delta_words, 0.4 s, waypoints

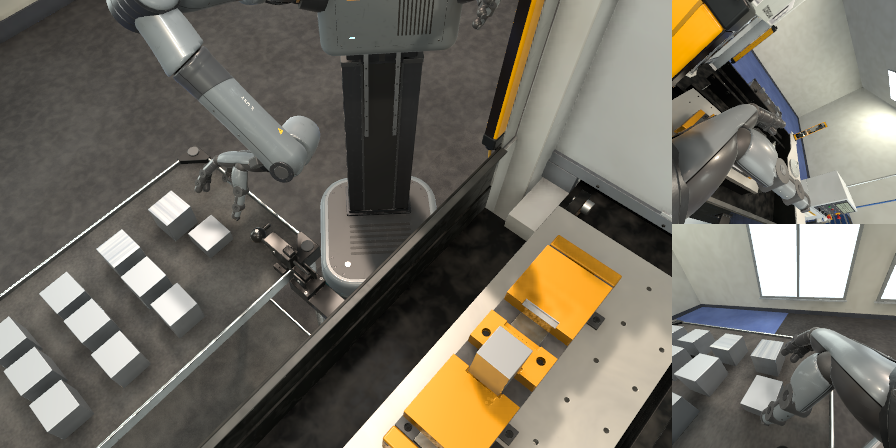R -282 941 651, -44 76 -47, -74 -1 68, 84, tips 17 -4 124, 28 97 125, 6 97 125, -13 41 67. L 139 530 733, -51 -6 -86, -84 -21 51, 96, tips 17 13 122, 29 -106 123, 6 -107 125, -18 -107 121. Camera 1987, -4 85 53, 100 5 0

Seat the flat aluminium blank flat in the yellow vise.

R left 4 down 16 near 1 cw 1 close 1t500501500i500499500m500499500r500500500 L right 1 near 1 tipaway 0
